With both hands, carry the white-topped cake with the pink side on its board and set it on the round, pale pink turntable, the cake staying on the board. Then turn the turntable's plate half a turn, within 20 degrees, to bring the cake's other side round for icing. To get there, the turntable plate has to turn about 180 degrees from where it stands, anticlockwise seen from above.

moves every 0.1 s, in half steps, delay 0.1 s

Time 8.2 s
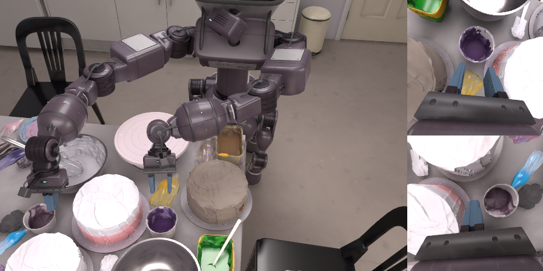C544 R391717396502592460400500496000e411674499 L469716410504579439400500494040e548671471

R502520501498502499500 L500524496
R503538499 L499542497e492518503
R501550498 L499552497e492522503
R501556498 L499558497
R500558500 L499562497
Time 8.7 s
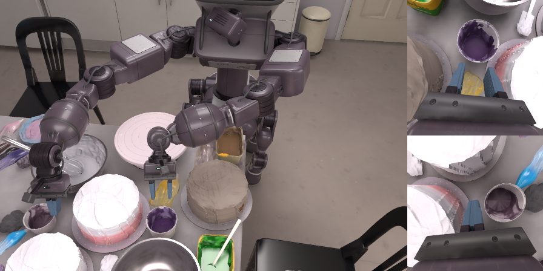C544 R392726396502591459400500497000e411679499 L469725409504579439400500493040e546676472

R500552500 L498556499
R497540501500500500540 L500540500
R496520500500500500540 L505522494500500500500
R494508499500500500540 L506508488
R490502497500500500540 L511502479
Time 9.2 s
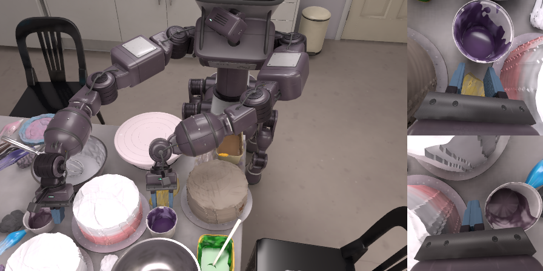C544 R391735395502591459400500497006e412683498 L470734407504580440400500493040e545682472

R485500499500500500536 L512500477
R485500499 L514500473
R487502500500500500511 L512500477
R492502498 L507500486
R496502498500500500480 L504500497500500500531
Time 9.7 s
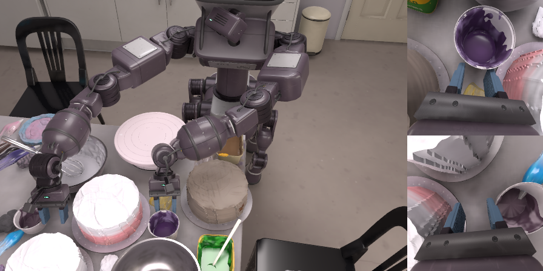C544 R388735395502591459400500497045e415684496 L473734402504580440400500493040e545682472

R501502498 L493500521
R504500502 L490500540
L492500537
R502498501
hold
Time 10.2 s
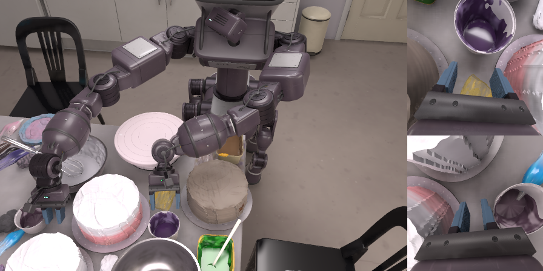C544 R388734395502591459400500497025e414684496 L472734408504580440400500493071e548681471

hold
hold
hold
hold
hold
R500508500 L500506500
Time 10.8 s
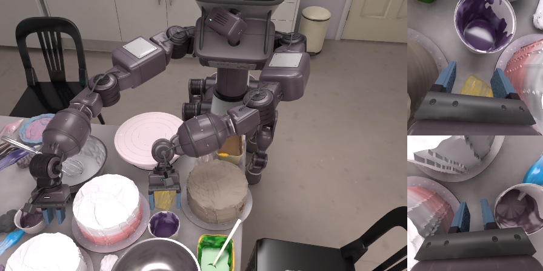C544 R388735395502591459400500497025e414684496 L471735408504580440400500493071e547681471

R502514501 L498512499
R502524501 L499522497
R501528498 L499526497
R501528498 L501524498e494508503
R500526500 L500522500
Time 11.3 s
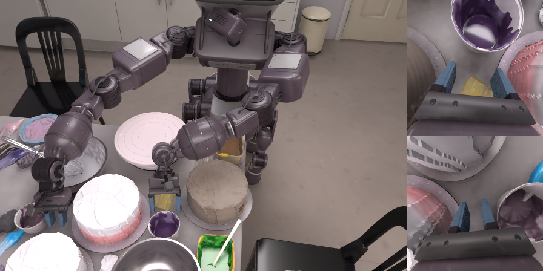C544 R389740395502591459400501497025e415687496 L471740408504580440400500493071e546684472

R499522502 L500516500
R500518500500500500516 L502514501
L502512501
hold
hold
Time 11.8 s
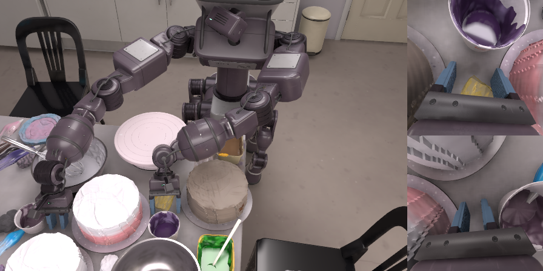C544 R389742395502591459400500497031e416688495 L471741408504579439400500493070e546685472

hold
hold
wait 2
R498510499 L498512499
R506510501 L492510498
R515508501 L486510497
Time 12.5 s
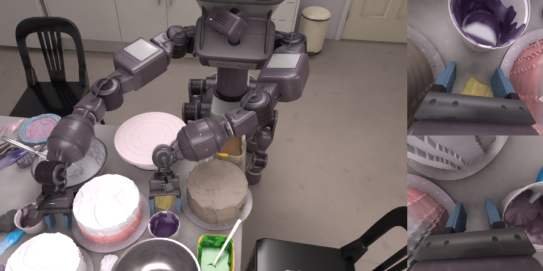C544 R390742395502591459400500497040e415688496 L471741408504579439400501493071e545685473

R521506502 L482508495
R520506501 L487508495
hold
hold
hold
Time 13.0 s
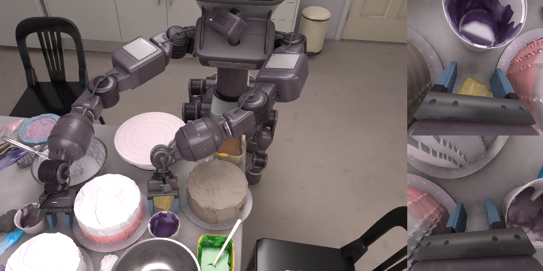C544 R391742396500591458400499498039e413687498 L470741408504580440400501494068e544685473

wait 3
R517504498 L490506497
R517500498 L490502497
R517498498 L490498497
R517492498 L490494497
R517486498 L488488501
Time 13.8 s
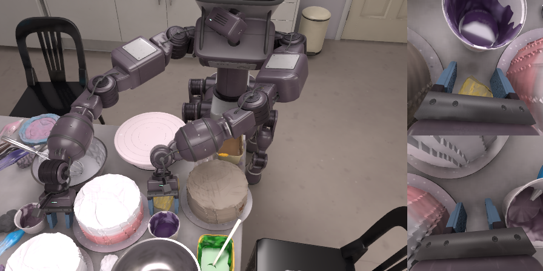C544 R391742396500591459400499498039e412687499 L470741407505580440400501493069e543685473

R519480499 L487482502
R518478500 L487476504
R518482500 L486478506
hold
hold
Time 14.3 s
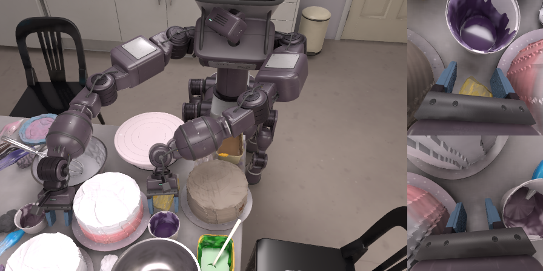C544 R391739396499591459400498497039e411685499 L470738407506580440400503493069e543684474

L487494504
R519496499
R519494499 L487492504
R522486498 L487482502
R522474496 L488470501
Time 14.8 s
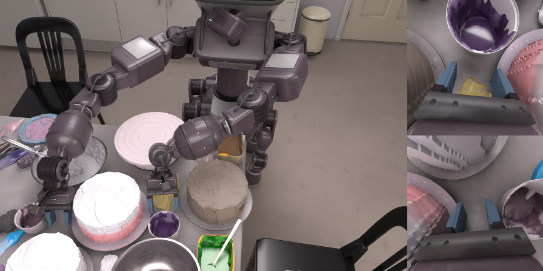C544 R391738396499591459400498497039e411685499 L470737407507580440400503493069e543683474

R525460495 L491458500
R526454493 L494454499
R527450492 L495448497
R527450492 L493446496
R524446492 L491444500
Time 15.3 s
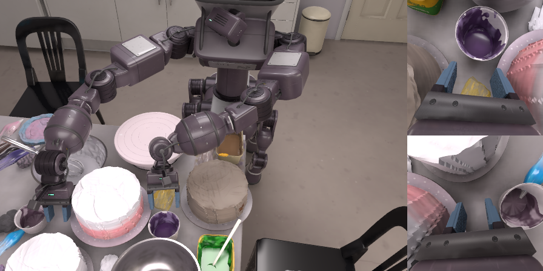C544 R392728395499591459400498497039e411680498 L472727405507580440400503493068e546678472

R522446496 L490444502
R520444497 L487442502
R520446501 L487444507
R520450508 L488448514
R526458516 L492456520
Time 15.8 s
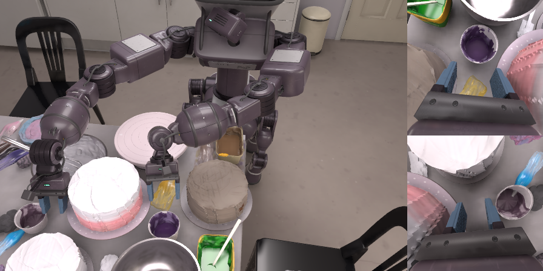C544 R393717395499591459400498498039e411674499 L472716405507580440400503493069e547672471

R526470523 L492468528
R527480526 L494482533
R526490527 L494488533
R526492527 L494490533
R528492528 L494490533
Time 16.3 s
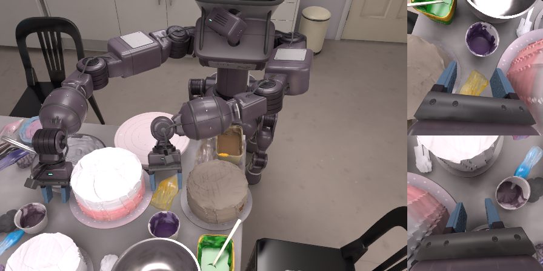C544 R395714401499591459400498498039e403672507 L474713412507580440400503493069e553669469

R528492528 L494492533
R528494528 L494492533
R526494527 L494492533
R528492528 L494490533
R528492528 L495490531
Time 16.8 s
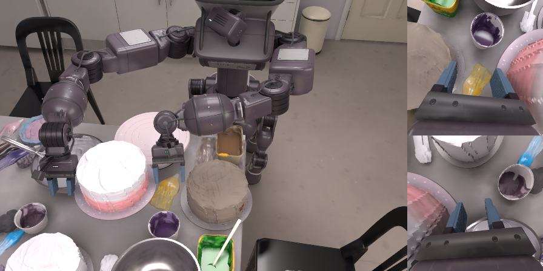C544 R397714408499591459400498498039e397670514 L476713419507580440400503493068e557668467

R528492528 L497492532
R528494528 L495492531
R528494528 L494492533
R526494527 L495490531
R526492527 L497490532
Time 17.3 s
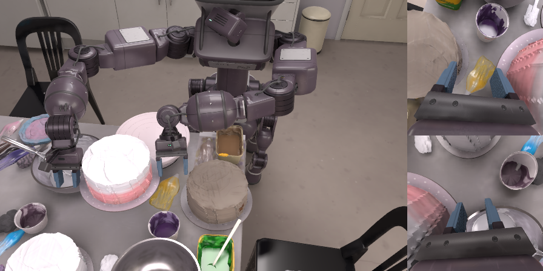C544 R399714415499591459400498498039e393669521 L478713426507580440400503493068e561667466

R527492530 L497492532
R527492530 L494492533
R525494529 L495492531
R526494527 L496490529
R527494530 L498490530
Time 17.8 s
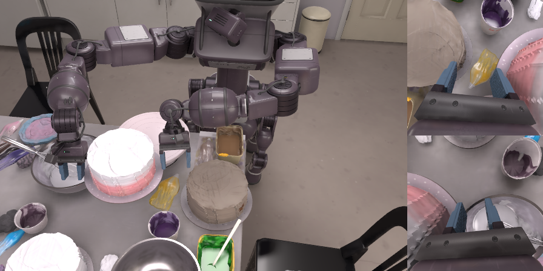C544 R401713422499591459400498498039e390667527 L480713433507580440400503493068e564667465

R527494530 L497490532
R527494530 L497492532499500506500
R525494529 L496492529
R525494529 L496492529
R525494529 L498490530
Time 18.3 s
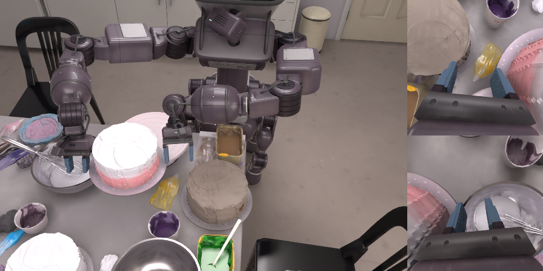C544 R403713429499591459400498498039e387666534 L482713440507580440400503493068e565667465

R527494530 L497492532
R526494527 L496492529
R523494525 L495492527
R523494521 L495490522
R522494518 L493490519
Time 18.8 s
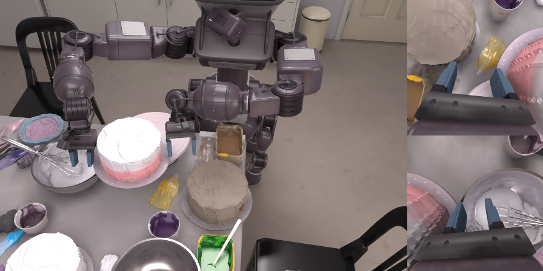C544 R405713435499591459400498497039e385664539 L484714447507580440400503493068e567667464

R521494516500498496500 L493490514
R520494513 L493492514
R520492508
hold
R517494502
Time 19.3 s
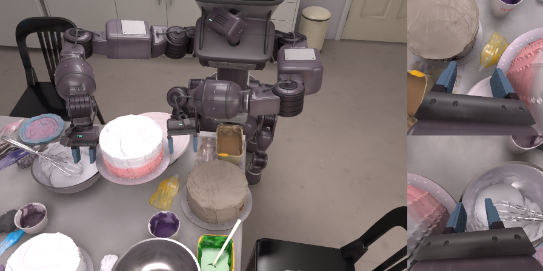C544 R406713438499591459400497497039e385664541 L485714449507580440400503493068e567667464

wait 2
R518494505 L488490505
R519494507 L491490509
R520494513 L493490514
R522494518 L493488517
R523494521 L493490521
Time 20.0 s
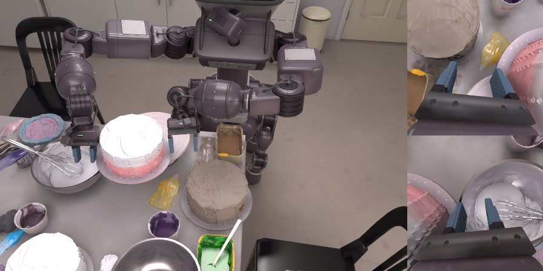C544 R406713439499591459400497497039e384663543 L485714450507580440400503493068e567667464

R524494524 L494490524
R525494526 L497492528
R525494529 L496490529
R525494529 L496490529
R525494529 L496490529
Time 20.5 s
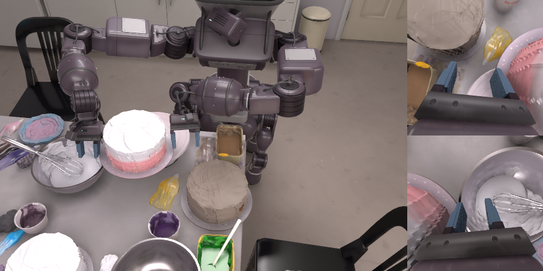C544 R408713445499591459400497497039e383661548 L487713456507580440400503493068e568667464

R525496529 L499492529
R524496531 L497492528
R524496531 L497492528
R524496528 L497492528
R525496529 L499494529
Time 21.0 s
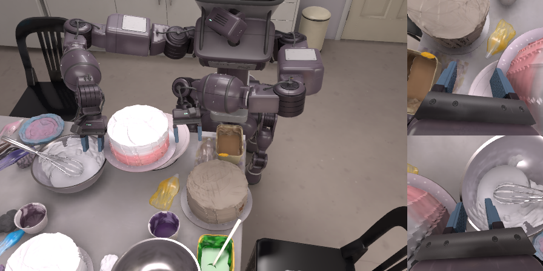C544 R410714452499591459400497497039e382659553 L489713463507580440400503493068e568667464

R525498529 L497494528
R524498531 L497494528
R525500529 L497494528
R525500529 L499496529
R525500529 L499498529
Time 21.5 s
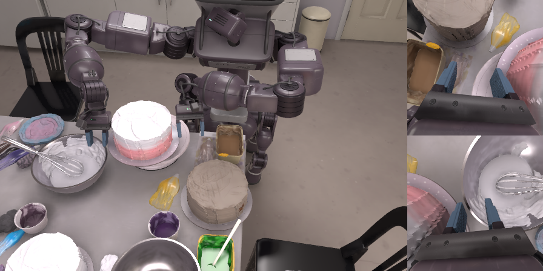C544 R412714459499591459400497497039e382657559 L491714470507580440400503493068e567668464

R524502531 L497498528
R524502531 L497498528
R524502531 L497498528
R525502529 L499498529
R525502529 L499498529
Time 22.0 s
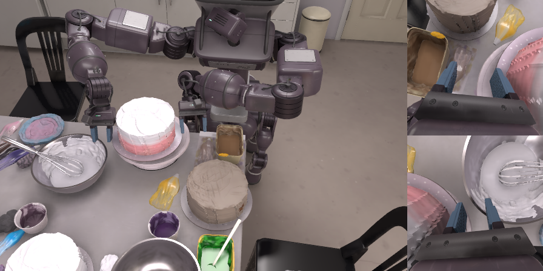C544 R414716466499591459400497497039e382655564 L493716477507580440400503493068e566669464

R525504529 L497498528
R524508528 L497502523
R523514525 L496510521
R522518518 L494516515
R519520512 L493518510
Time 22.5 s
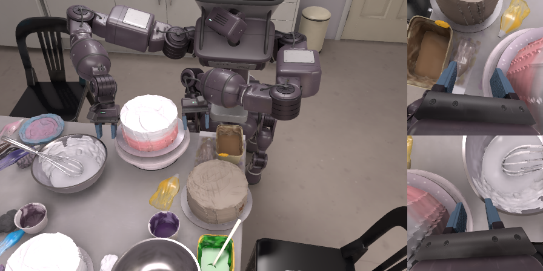C544 R416719472499591459400497497039e382654568 L495718483507580441400503493068e565672464

R517518507 L491514504
R516514504 L490510502
R517512502 L488508501
R516510504 L489508499
R517508502 L489510499
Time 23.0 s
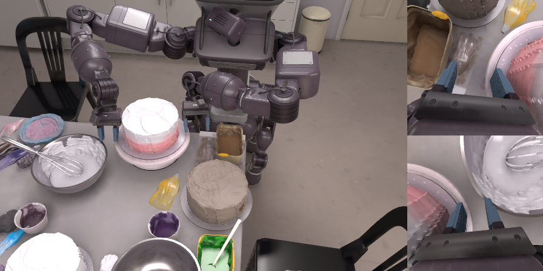C544 R416723472499591459400497497038e382654567 L495722484506580440400502493068e565674464

hold
R515504501
hold
hold
R511506501501498489495 L495504497e497492501
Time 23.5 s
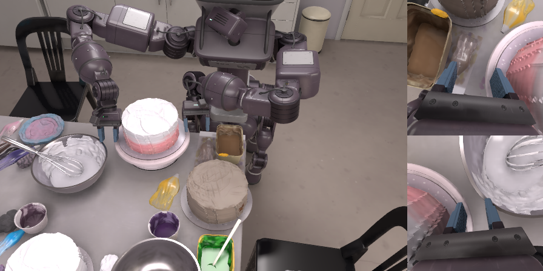C544 R416723472499591459400498497039e382654566 L495722484505580440400500493068e565674464

R504508500501498485486 L501500498e500480500
R504508500503498481500 L505496498e502472501
R504506500502498483477 L509492500e504470500
R507506499500500482500 L511484501e506464501
R507504499500500482472 L510476503e508460502
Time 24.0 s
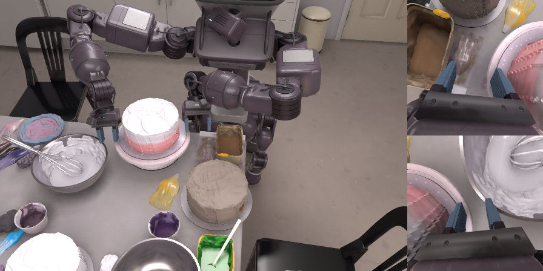C544 R417724472509591459400508496041e382654568 L497722484504580440400500493071e566668464

R507504499501500485500 L509472500e507458504
R507504499501500489500 L507474499e507460504
R502504501 L504484500e505472503
L502492501e501488503
hold
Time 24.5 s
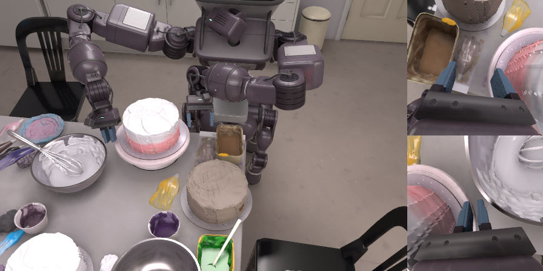C544 R418724472517590459402517497013e382654568 L498716485504580440400500493071e567660465

hold
hold
hold
R503506495500496500500 L501492498
R506506485500488500500 L506474497
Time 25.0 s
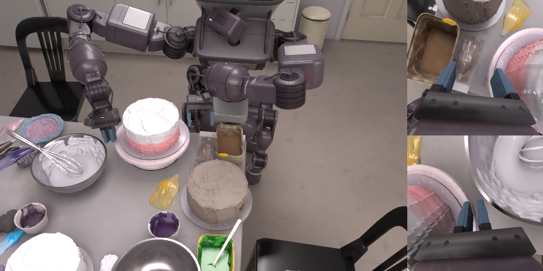C544 R418724472517590459402517496013e382654568 L498716485504580440400500493071e567660465

R509506473500478500500 L512452495
R514502464502470501500 L520436492
R519500460502464501500 L528426490500500500523
R523496456500462500500 L538424484
R526494455500462500500 L548424478
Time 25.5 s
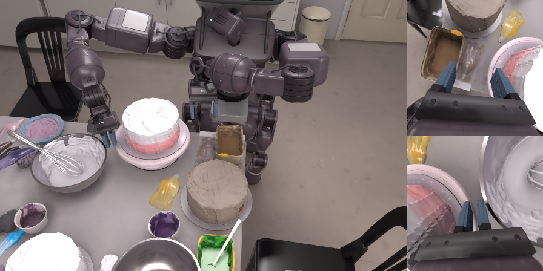C544 R421724465526590465405517474013e382658558 L503702483504580440400500493071e576651465

R530492455502460501500 L557430469
R534498457505460503500 L564440464
R540504458507460504500 L570452457
R544508460506460505500 L571462454
R548510464504460505500 L576470449
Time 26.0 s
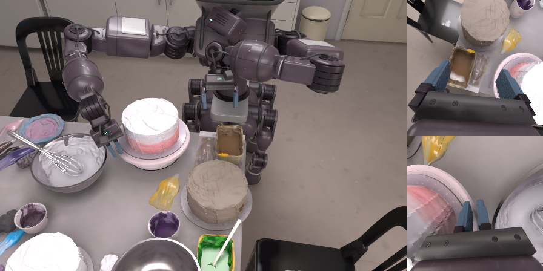C544 R430724454535591479419518444013e384666542 L519686474504580440400500493094e599645467

R551512468504462505500 L577478448
R552512471504462505500 L578482446
R551508475505460507500 L578484446
R550504481505460507500 L578484446
R550500486503460506500 L572484449
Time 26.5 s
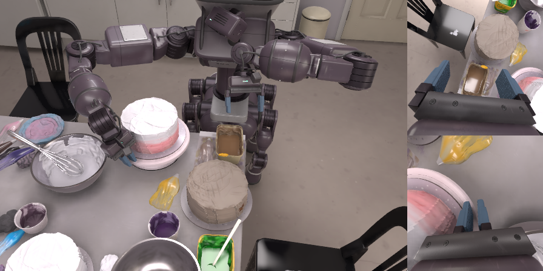C544 R442725446535594495443517420013e390672525 L538681461504580440400500493094e624647472

R551498488503462506500 L562486455
R552496491503462508500 L551488463
R555498495501462507500 L538490470
R555502502501460507500 L525494479
R555508506502460505500 L511498488
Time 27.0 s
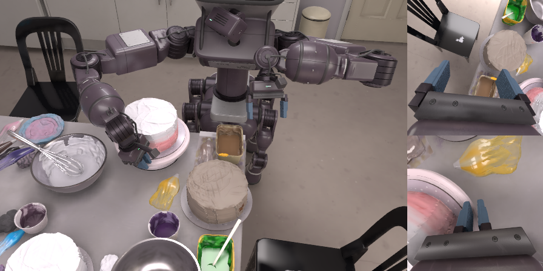C544 R455724444529595508472517406013e398676513 L552677451504580440400500493094e637649478

R558510510503460508500 L504500493
R556510514501462507500 L500500496
R556510518501460507500 L500500496
R551506522501460507500 L498502495
R550504526500460509500 L499502493
